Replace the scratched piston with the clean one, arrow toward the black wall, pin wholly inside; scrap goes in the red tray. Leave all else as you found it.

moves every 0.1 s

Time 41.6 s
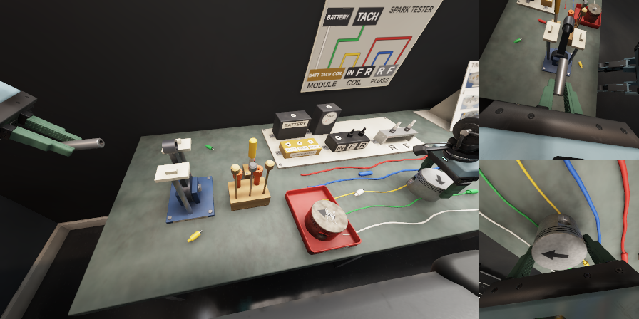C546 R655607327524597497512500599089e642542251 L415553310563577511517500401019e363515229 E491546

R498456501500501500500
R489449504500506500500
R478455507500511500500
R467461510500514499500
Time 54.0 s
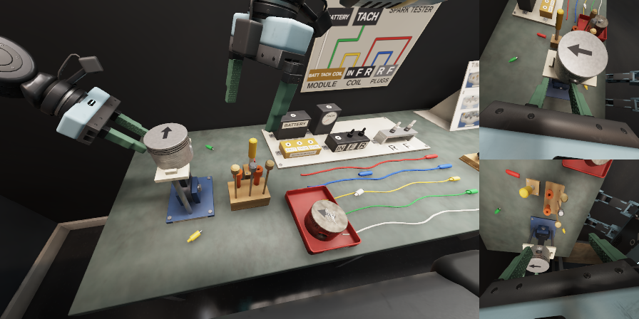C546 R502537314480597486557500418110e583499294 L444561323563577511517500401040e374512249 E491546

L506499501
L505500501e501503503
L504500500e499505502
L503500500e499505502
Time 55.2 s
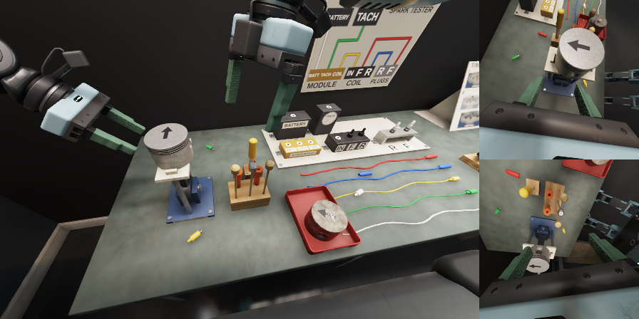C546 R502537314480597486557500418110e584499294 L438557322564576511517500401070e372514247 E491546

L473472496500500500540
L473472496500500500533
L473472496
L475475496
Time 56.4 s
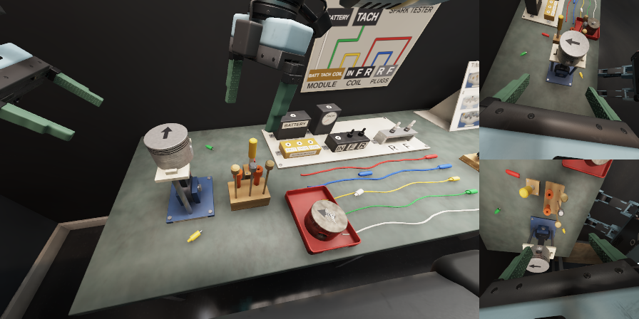C546 R502537314480597486557500418110e583499294 L423542319564576511517500401110e369511240 E491546

hold
hold
hold
hold
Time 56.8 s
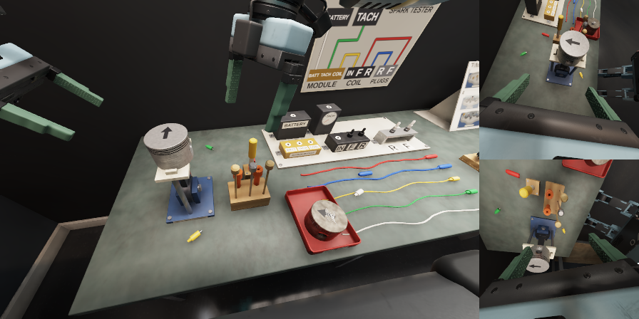C546 R502537314480597486557500418110e583499294 L423542319564576511517500401110e369511240 E491546

done
